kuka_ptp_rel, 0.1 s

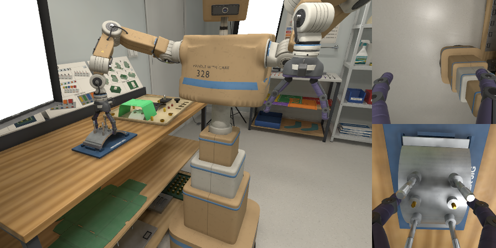R joints -50 127 17 103 -44 12 41, 362 -470 73, 5 1 -100, -1 100 1, 100, tips 0 -59 147, 0 58 147. L joints 144 35 -134 100 -75 39 -126, 389 331 286, 0 0 -100, 0 -100 0, 126, tips 0 75 146, 0 -74 147. Torso joints 498. Base. Camera 1032 315 485, -82 -42 -38, -45 89 -2

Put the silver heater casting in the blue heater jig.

R: PTP_REL {A1 -1.02, A2 0.81, A3 0.30, A4 -1.30, A5 0.04, A6 1.26, A7 -0.11}
R: GRIP(85.1)
